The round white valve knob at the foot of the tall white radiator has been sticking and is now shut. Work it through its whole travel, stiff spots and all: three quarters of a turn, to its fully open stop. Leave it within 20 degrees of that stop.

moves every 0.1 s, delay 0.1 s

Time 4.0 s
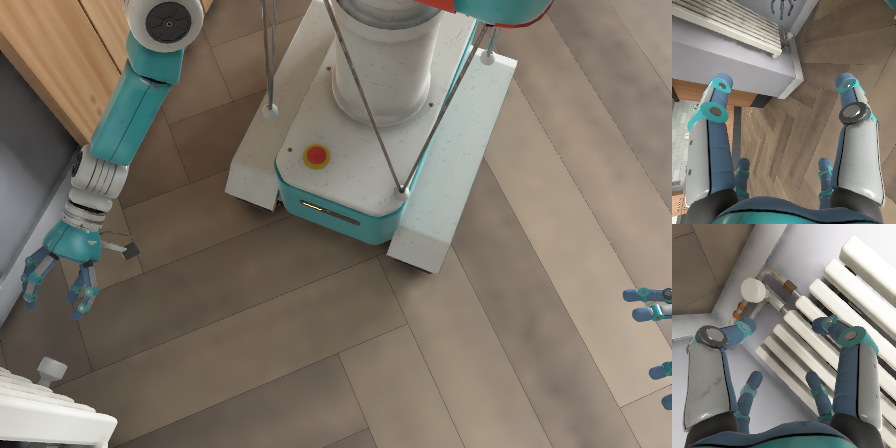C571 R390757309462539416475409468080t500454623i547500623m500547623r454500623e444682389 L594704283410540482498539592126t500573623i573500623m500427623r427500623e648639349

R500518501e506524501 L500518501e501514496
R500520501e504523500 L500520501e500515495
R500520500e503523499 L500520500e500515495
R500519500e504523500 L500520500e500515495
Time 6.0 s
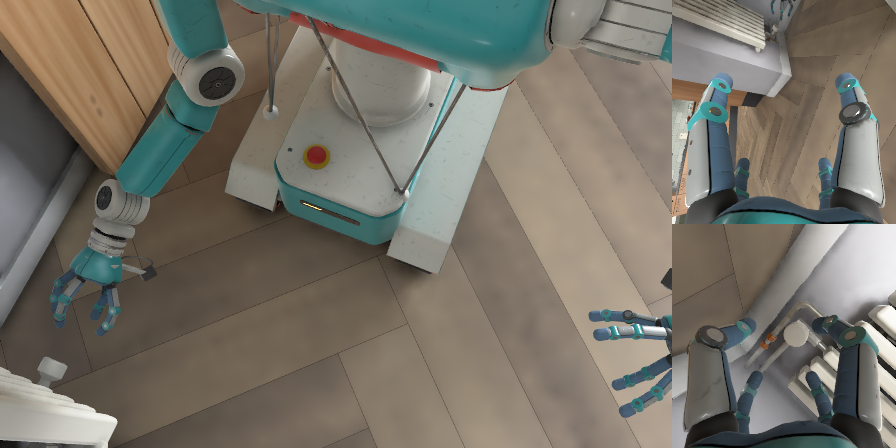C571 R389784308462539416475408469080t500454623i547500623m500547623r454500623e451717391 L594732282410539481498539592126t500573623i573500623m500427623r427500623e649657340

R495500489t500505500i495500500m500495500r505500500
R490501476
R486501469t500505500i495500500m500495500r505500500
R485501468501501500500t500505500i495500500m500495500r505500500
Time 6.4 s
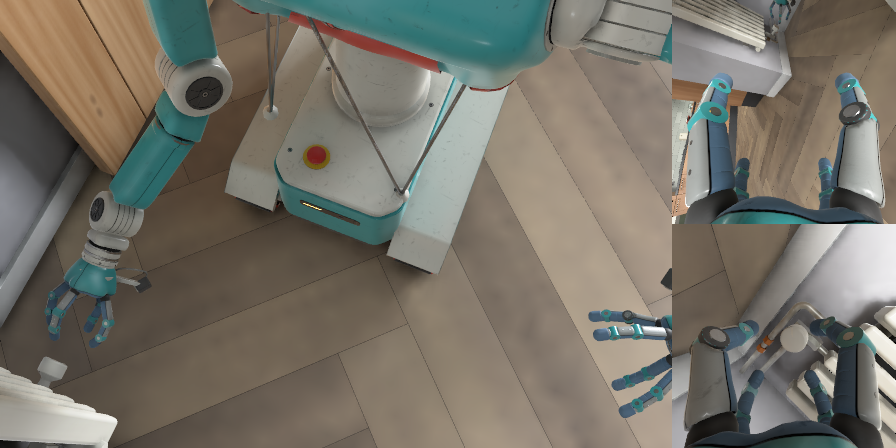C571 R387785301462538416475408469072t500458623i543500623m500543623r457500623e447716386 L594732282410539481498539592126t500573623i573500623m500427623r427500623e649657340

R486501471t500505500i495500500m500495500r505500500
R490501476t500505500i495500500m500495500r505500500
R493500484t500505500i495500500m500495500r505500500
R496499490t500505500i495500500m500495500r505500500
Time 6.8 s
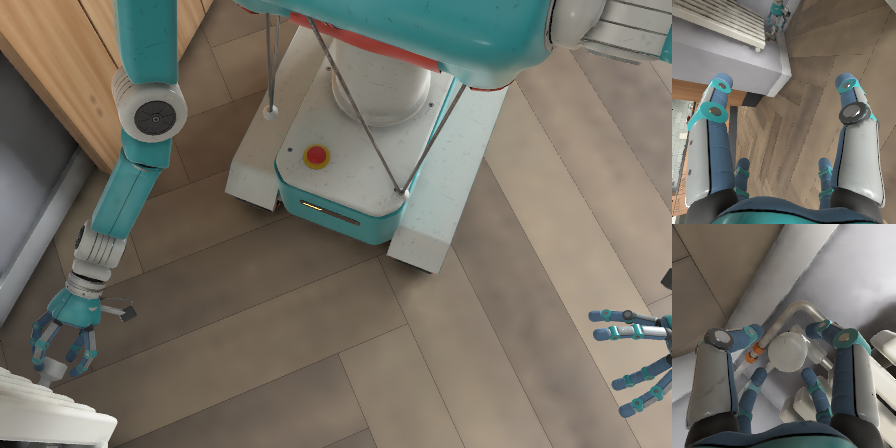C571 R381786289462539416475408469060t500464623i538500623m500538623r463500623e430710371 L594732282410539481498539592126t500573623i573500623m500427623r427500623e649657340

R499499496t500505500i495500500m500495500r505500500
Rt500505500i495500500m500495500r505500500
Rt500505500i495500500m500495500r505500500
Rt500505500i495500500m500495500r505500500
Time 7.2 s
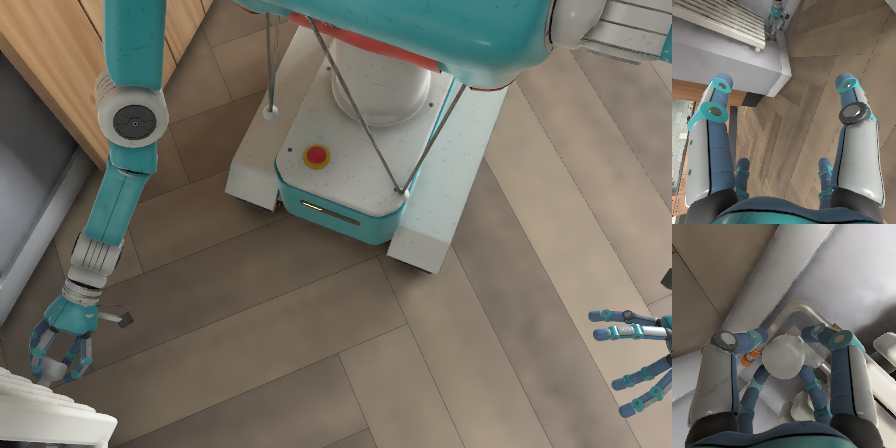C571 R381786287462539416475408468049t500470623i532500623m500532623r469500623e428708369 L594732282410539481498539592126t500573623i573500623m500427623r427500623e649657340

Rt500505500i495500500m500495500r505500500
Rt500505500i495500500m500495500r505500500
Rt500503500i495500500m500498500r505500500
Rt500499500i495500500m500500499r505500500
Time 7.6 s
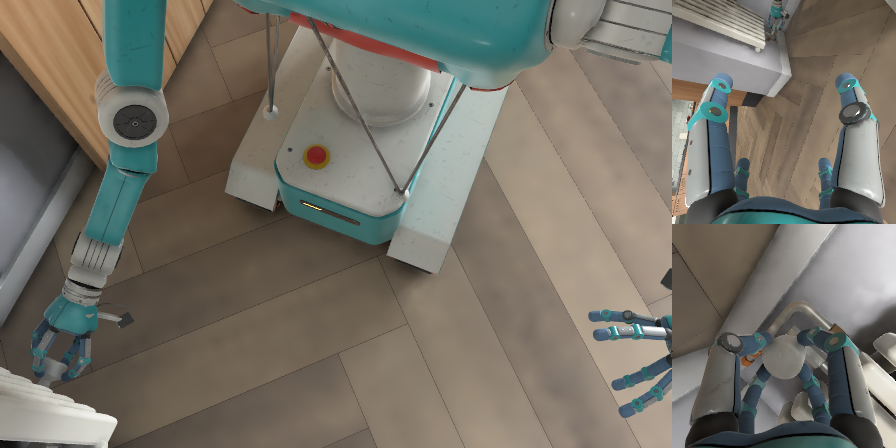C571 R381786288462539416475409468042t500474624i527500623m500529624r474500623e428708369 L594732282410539481498539592126t500573623i573500623m500427623r427500623e649657340

Rt500502500i499500500m500498500r501500500
Rt500510497i489500496m500487496r511500496
Rt500518492i479500490m500476490r521500490
Rt500522489i471500484m500469484r529500484
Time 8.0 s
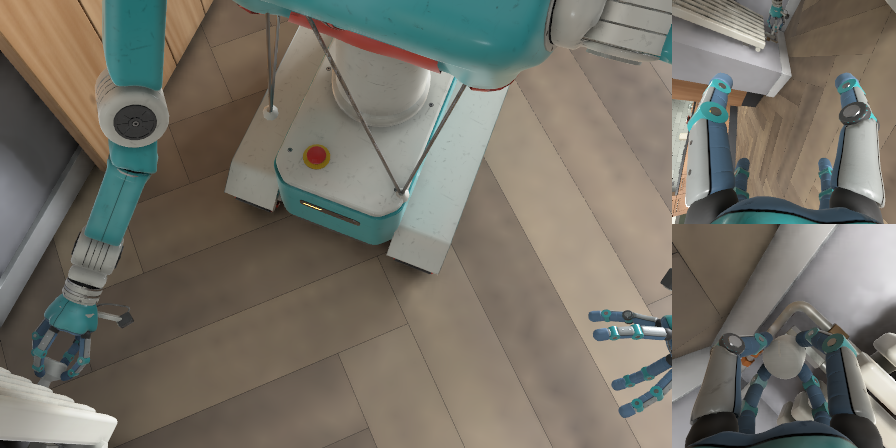C571 R381786288462539416475409468039t500475623i525500623m500528623r475500623e428708369 L594732282410539481498539592126t500573623i573500623m500427623r427500623e649657340

Ri472500485
R500498501i473500486
Rm500471485
R500498501499501499500
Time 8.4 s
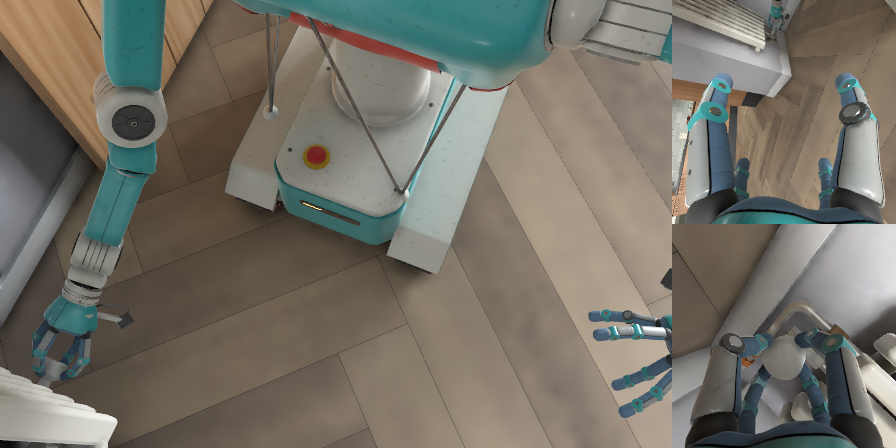C571 R381786287462540416475409468038t500476623i524500622m500527623r476500622e427708369 L594732282410539481498539592126t500573623i573500623m500427623r427500623e649657340

R500498501497504493500
R500498501493507485500
R500498501489511477500
R500498501485515469500
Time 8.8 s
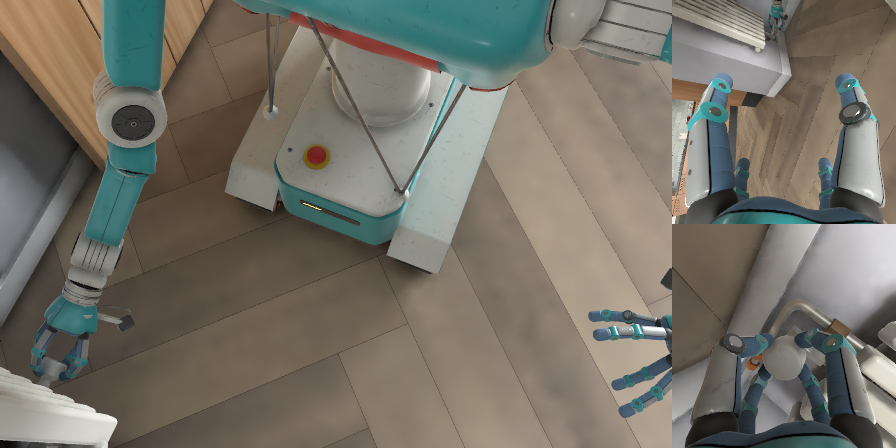C571 R381786287462540416455413479038t500476623i524500622m500528623r475500623e427708369 L594732282410539481498539592126t500573623i573500623m500427623r427500623e649657340

R499498502482518462500
R499498502481520459500t500519490i475500488
R498498502485517467500t500518491i476500489m500469484r530500483
R497498501490512477500
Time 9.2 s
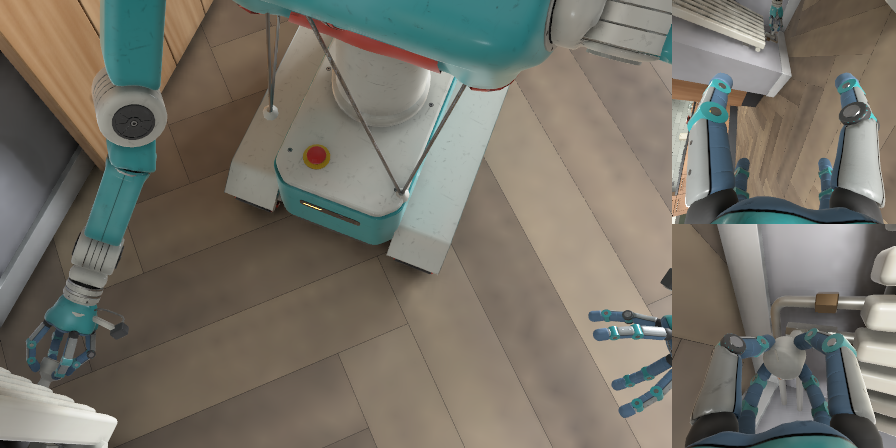C571 R381786287463539416416447512036t500478622i523500620m500528623r474500624e427708370 L594732282410539481498539592126t500573623i573500623m500427623r427500623e649657340

R497499502493509482500
R497499502494509484500
R497499501494510484500t500516492i477501490m499469483r530501482
R497499501494510483500i477501490m499469483r530501482
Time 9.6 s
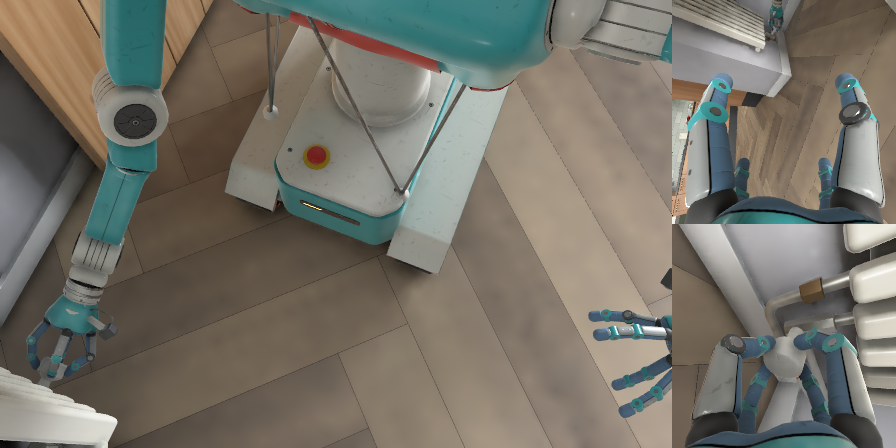C571 R382786287463538415408469526035t500479621i523500620m500528623r474500624e427708370 L594732282410539481498539592126t500573623i573500623m500427623r427500623e649657340

R496499501494509483500t500515493i477501491m499468483r531501482
R496500501494509484500i477502491m499468483r531502482
R496500501494509484500i477502491m498468483r531502482
R496500501495509483500i477502491m498468483r531502481
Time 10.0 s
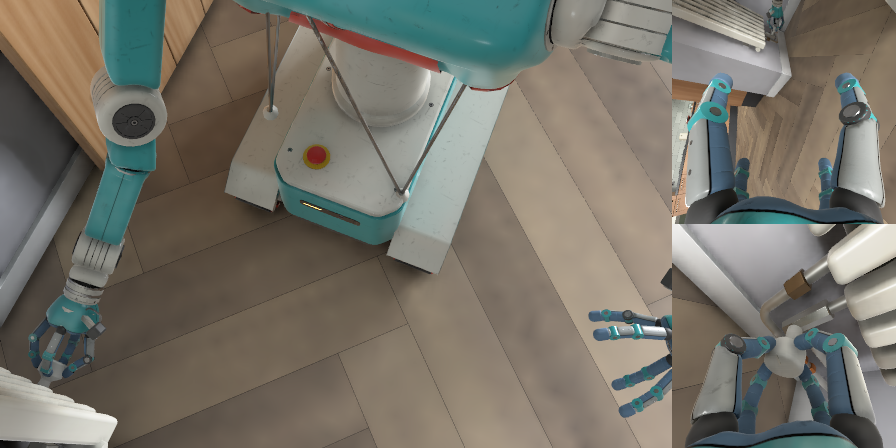C571 R382785287463538415407490536035t500480621i523500620m500528623r474500624e427708370 L594732282410539481498539592126t500573623i573500623m500427623r427500623e649657340

R496500501495510483500i477502491m498468482r532502480
R497500501494511481500i477502491m498468482r532502480
R496500501489515471500i477503492m498468483r531503481
R496501501484520460500t500514494i477503491m498469483r531503481
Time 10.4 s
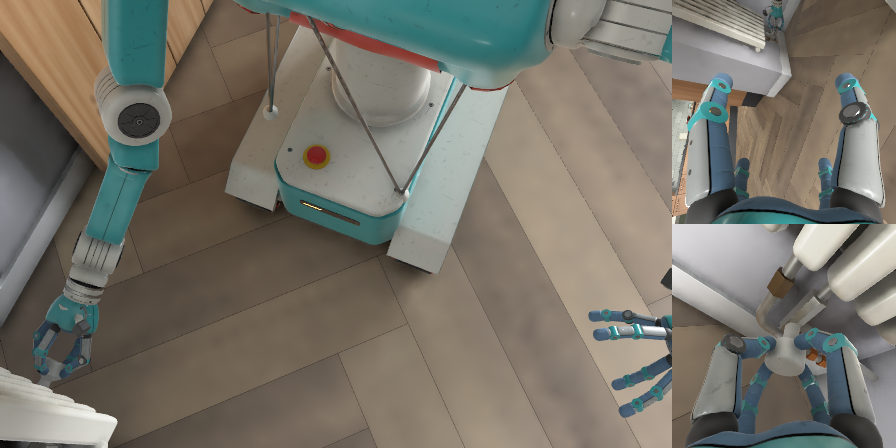C571 R382785287463538415413518546035t500480621i524500620m500528624r474500624e428709370 L594732282410539481498539592126t500573623i573500623m500427623r427500623e649657340

R496501501482522454500i476503490m498468482r532503480
R496501501481522453500t500513495i475503490m497468483r531503481
R497502501481523453500i475504489m497468482r530503481 L500499500
R497502501482523453500i474504488m498468482r529504483
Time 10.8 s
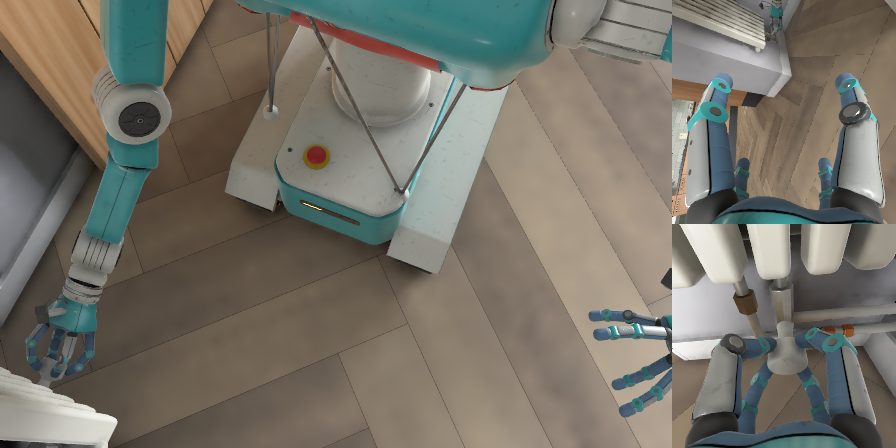C571 R381785287463537415460576550035t500481620i525500622m500529624r477500622e427709371 L594732282410539481498539592126t500573623i573500623m500427623r427500623e649657340

R497503501482523453500t500512496i473504487m498467482r527504485
R497503500482523453500i472504486m498467481r526504485
R498502500482522452500t500517492i471500484m500469483r524500488
R498502500482522452500
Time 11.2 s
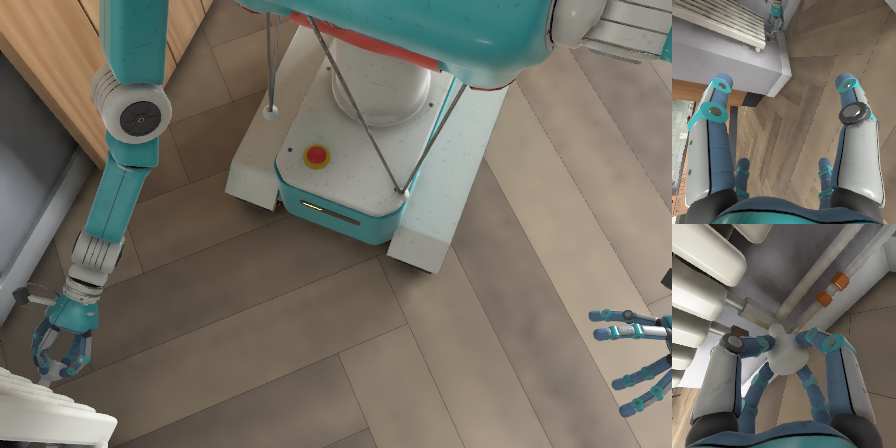C571 R381785288463537415540589522036t500478622i526500624m500528624r479500619e428709372 L594732282410539481498539592126t500573623i573500623m500427623r427500623e649657340

R498503499482523453500
R498503500482522453500
R499503500481522453500
R500503500482521455500m500472486r524500489
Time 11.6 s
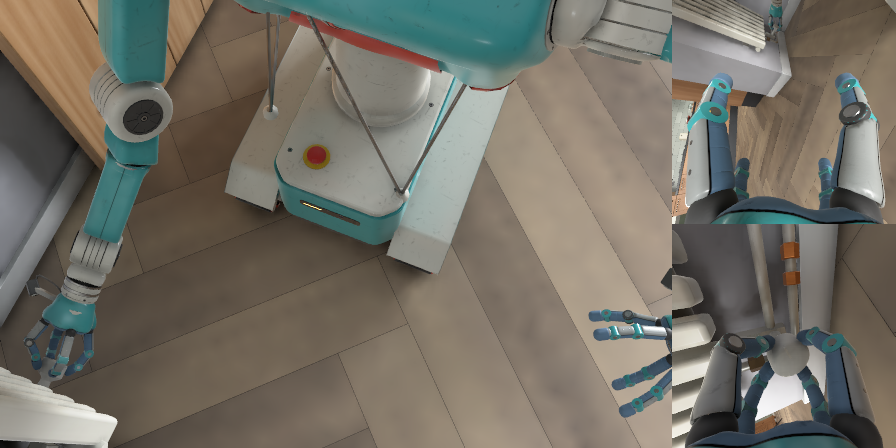C571 R380785288463537415588544481035t500478622i527500624m500526622r479500619e427709371 L594732282410539481498539592126t500573623i573500623m500427623r427500623e649657340

R501503500488516466500e496498500
R501502500493510479500
R501502500496508485500m500474489r523500490
R501502500497507486500
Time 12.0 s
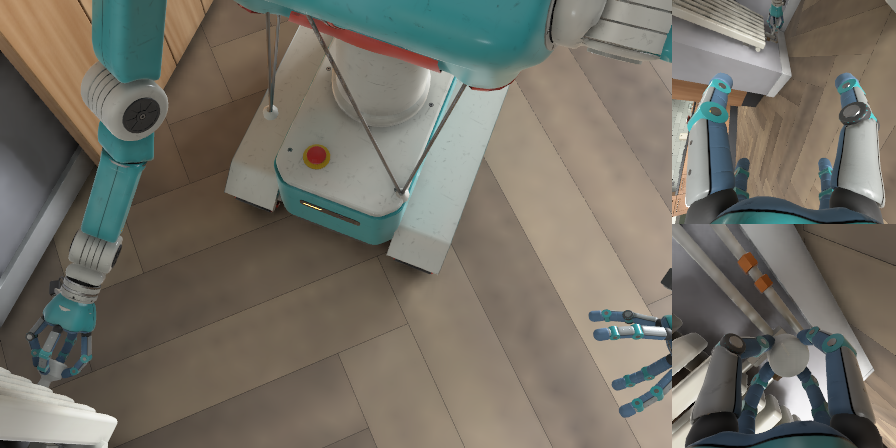C571 R380785288463537415592508463034t500478622i528500624m500526621r479500619e425709372 L594732282410539481498539592126t500573623i573500623m500427623r427500623e649657340

R502502499497507487500
R502502499496508486500
R502502499493510481500
R502502499492511476500
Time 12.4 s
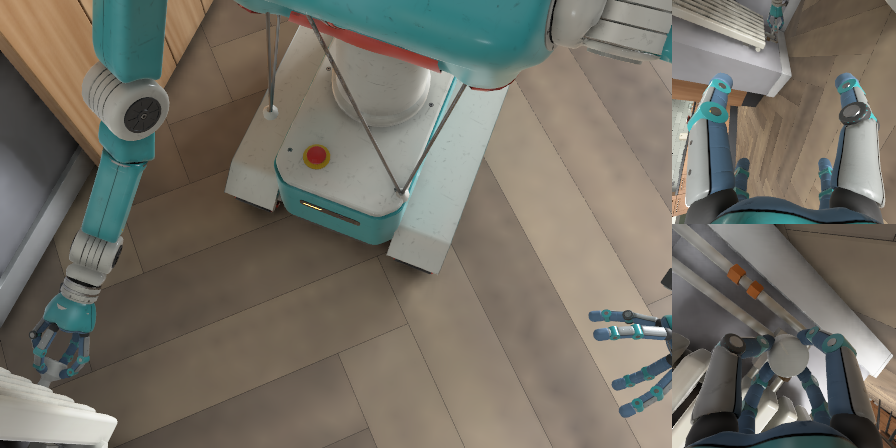C571 R380785288462538415589490456034t500478622i528500624m500526621r478500619e425709372 L594732282410539481498539592126t500573623i573500623m500427623r427500623e649657340

R502501499492511477500
R502501499493510480500t500519490i469499482m500475490r524499489
R501501499494508483500
R501501499496507485500t500520489i469499483m500477491r524499488
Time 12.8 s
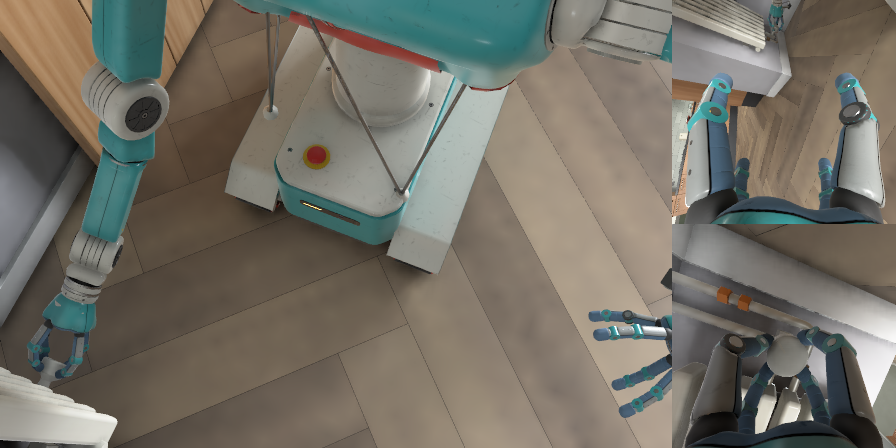C571 R380785288463538415575458448035t500477623i527500624m500525621r478500620e425709372 L594732282410539481498539592126t500573623i573500623m500427623r427500623e649657340

R501501498497507487500
R502501499497506489500i469499483r524499488
R502501499497506490500i469498483r524498488
R502501499497505490500i469498483r524498488
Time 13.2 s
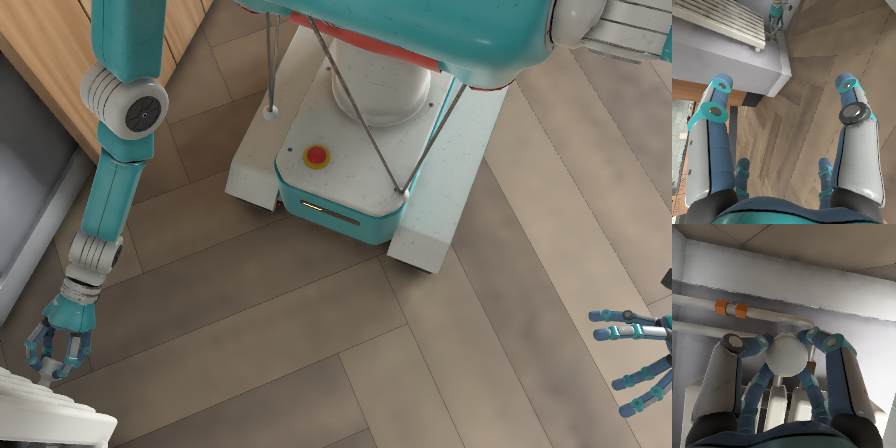C571 R380785288462538416565445446035t500476623i527500624m500525621r478500620e425709372 L594732282410539481498539592126t500573623i573500623m500427623r427500623e649657340

Ri471498484m500477491r525498487
Ri471498484m500477492r525498487
R500499500500500500500i471498484r525498487
Ri471498485r525498487
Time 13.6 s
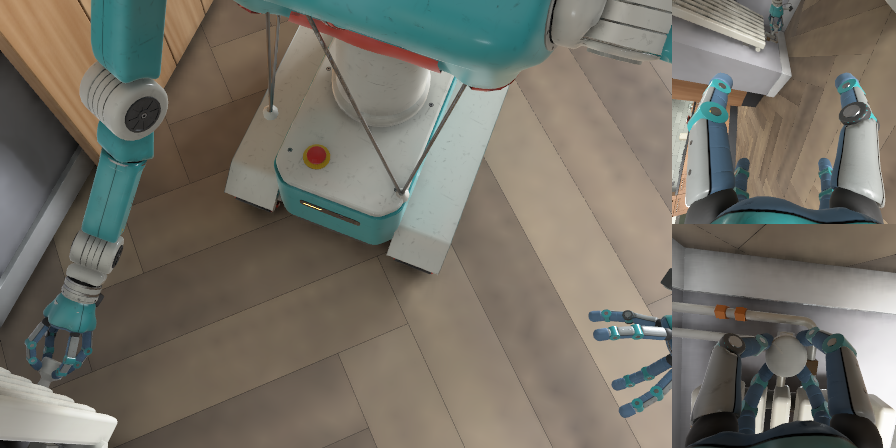C571 R380785288462537415563444447036t500476623i527500624m500525621r478500621e424709372 L594732282410539481498539592126t500573623i573500623m500427623r427500623e649657340

Rt500521488i471497484m500477491r525497487
Ri471497484r525497486
Ri471497484r526497486
Rt500512495i483498493m500487496r515498494
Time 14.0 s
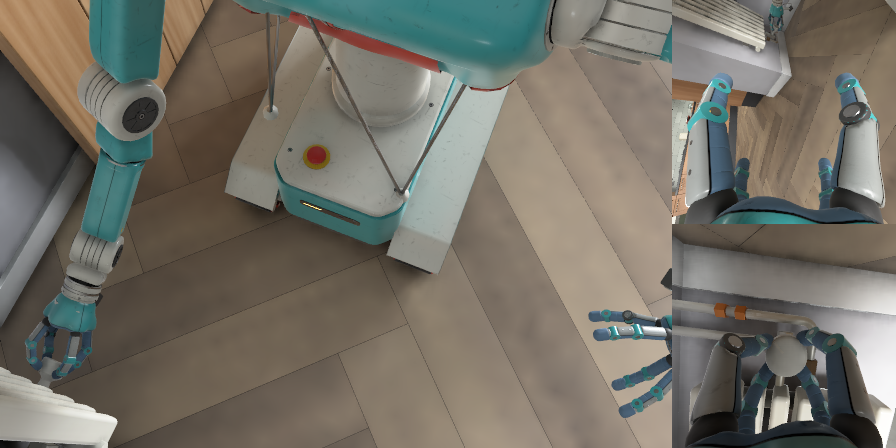C571 R380785288463537415564444447036t500476623i527500624m500525622r478500621e424709372 L594732282410539481498539592126t500573623i573500623m500427623r427500623e649657340

R500498500t500501500i498500500m500498500r502500500
Rt500499500i501500500m500501500r499500500
R500499500t500498500i502500500m500502500r497500500
Rt500497499i503500499m500503500r496500500
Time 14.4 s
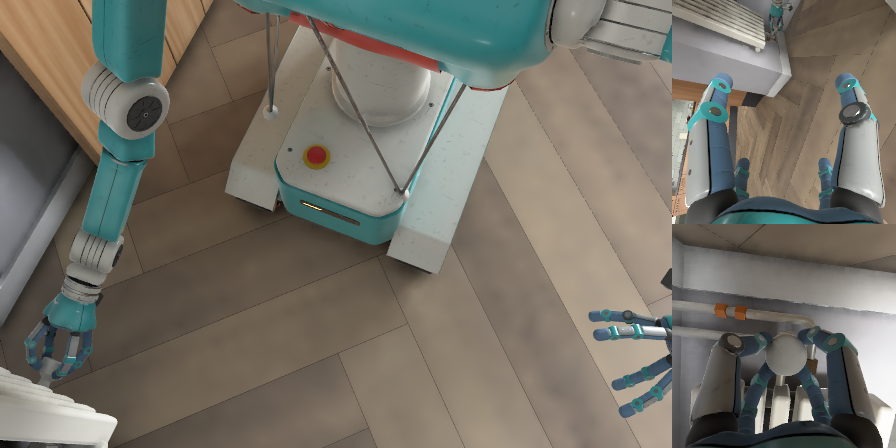C571 R380785288462537415563443447040t500474623i529500624m500527622r476500621e425709373 L594732282410539481498539592126t500573623i573500623m500427623r427500623e649657340

Rt500492499i506500499m500507500r492500500
Rt500484500i514500499m500518501r481500502
Rt500478501i520500500m500524501r475500502
Rt500482501i517500500m500518501
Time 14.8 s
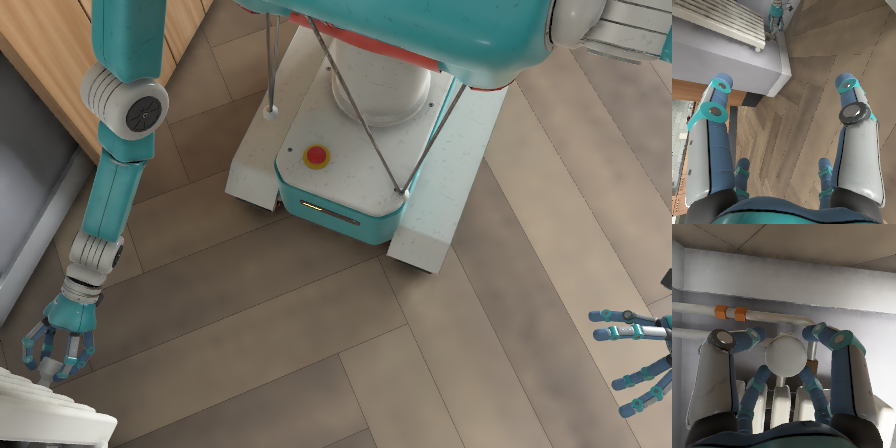C571 R380785288462538416562443447069t500459623i541500624m500542623r460500623e425709373 L594732282410539481498539592126t500573623i573500623m500427623r427500623e649657340

Rt500489500r488500500
hold
hold
hold
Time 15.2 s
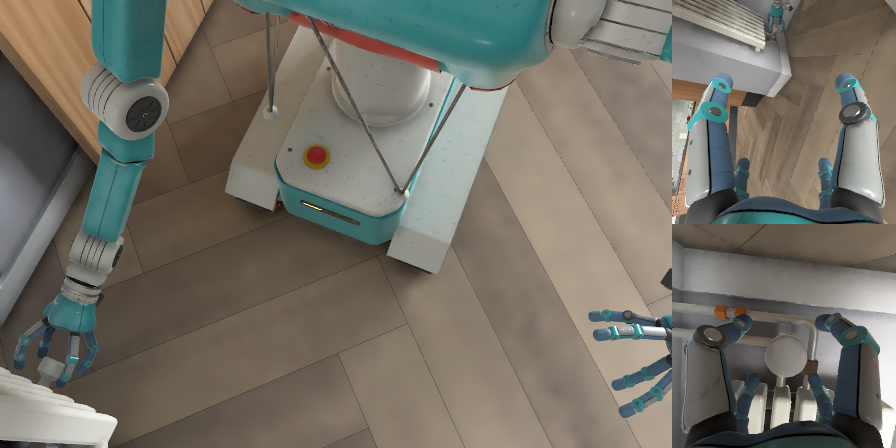C571 R380785288462538416562443447090t500448623i551500624m500551623r449500623e425709373 L594732282410539481498539592126t500573623i573500623m500427623r427500623e649657340

R501498501
hold
R501498502
R501497504500499501500
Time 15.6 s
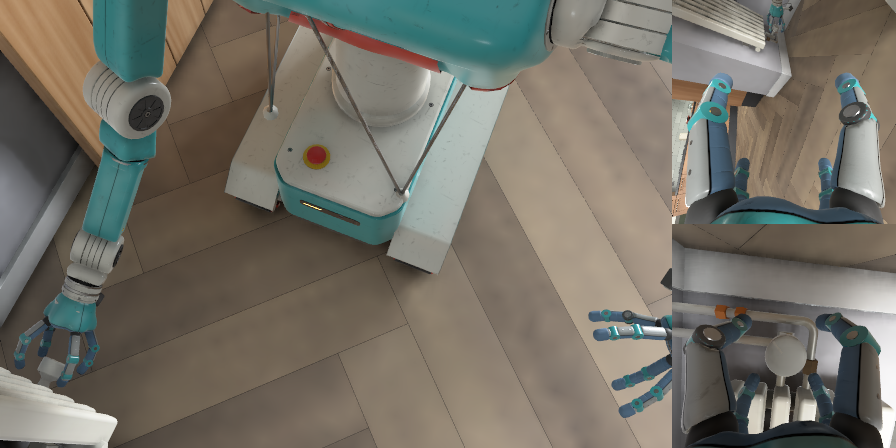C571 R381785288462538416562443447090t500448623i551500624m500551623r449500623e426710374 L594732282410539481498539592126t500573623i573500623m500427623r427500623e649657340

R504497509501499502500
R507496515502498504500
R510495523503497507500
R513492530504496510500
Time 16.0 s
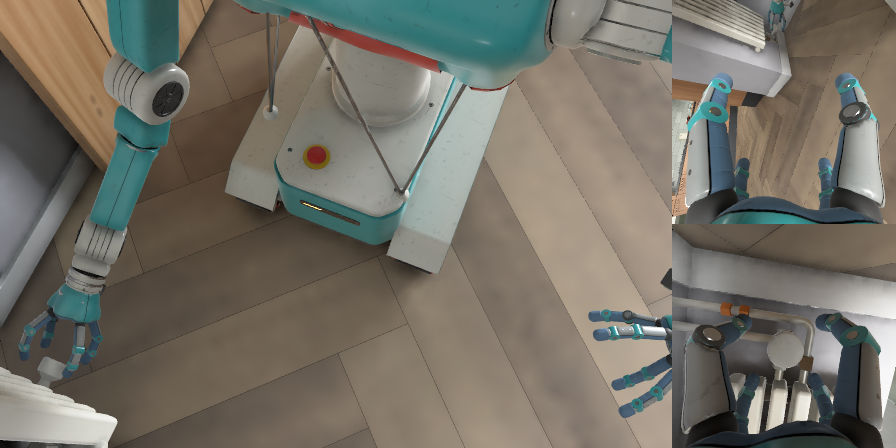C571 R382784293462538416566447447090t500448623i551500624m500551623r449500623e431714381 L594732282410539481498539592126t500573623i573500623m500427623r427500623e649657340

R516489536505494513500
R517487536506493513500
R515487530505494512500
R510488523504495511500
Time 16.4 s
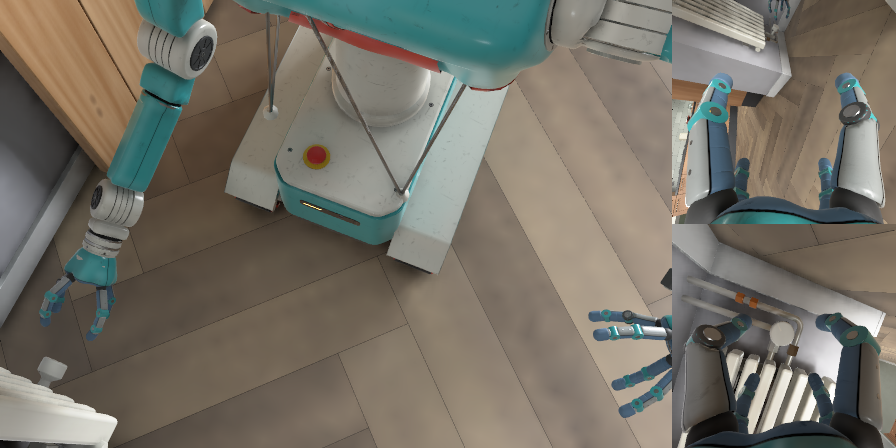C571 R390780309463538416580467449090t500448623i551500624m500551623r449500623e440720407 L594732282410539481498539592126t500573623i573500623m500427623r427500623e649657340

R507491516503496509500
R504494510502498505500
R502496504
R499498501500500501500
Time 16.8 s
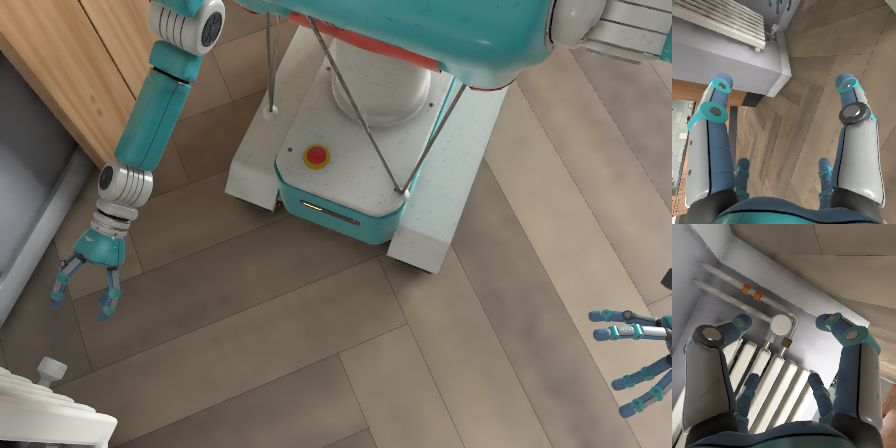C571 R392778314462538416584476451090t500448623i551500624m500551623r449500623e442719414 L594732282410539481498539592126t500573623i573500623m500427623r427500623e649657340

hold
hold
R500498500
hold
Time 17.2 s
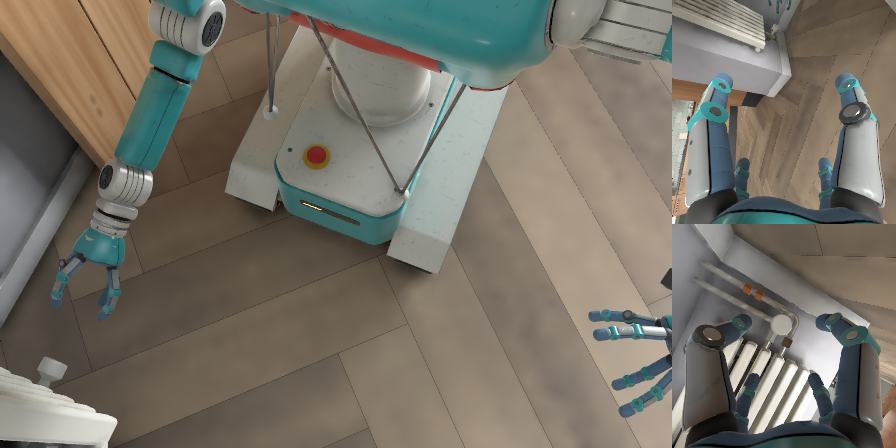C571 R392778314462538416584476451090t500448623i551500624m500551623r449500623e442719414 L594732282410539481498539592126t500573623i573500623m500427623r427500623e649657340

hold
hold
hold
hold
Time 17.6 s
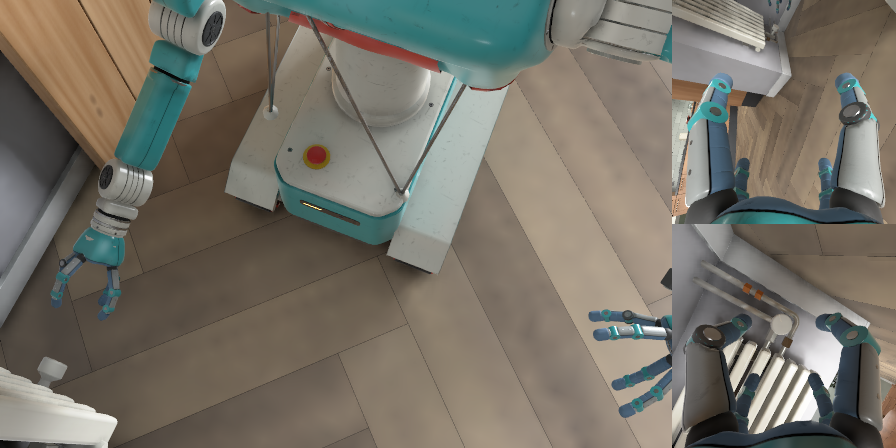C571 R392778314462538416584476451090t500448623i551500624m500551623r449500623e442719414 L594732282410539481498539592126t500573623i573500623m500427623r427500623e649657340

hold
hold
hold
hold
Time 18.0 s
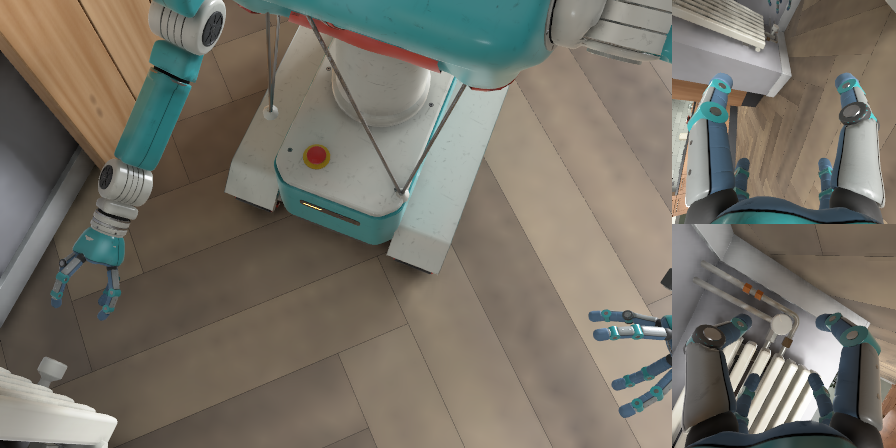C571 R392778314462538416584476451090t500448623i551500624m500551623r449500623e442719414 L594732282410539481498539592126t500573623i573500623m500427623r427500623e649657340

hold
hold
hold
hold
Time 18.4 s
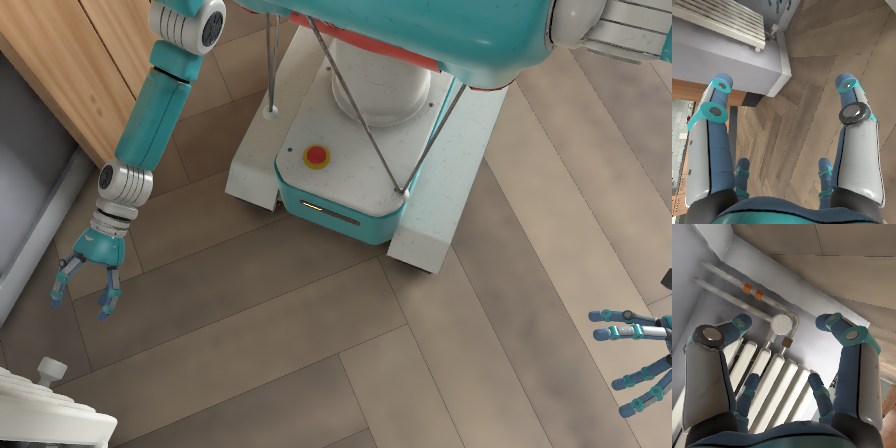C571 R392778314462538416584476451090t500448623i551500624m500551623r449500623e442719414 L594732282410539481498539592126t500573623i573500623m500427623r427500623e649657340

done
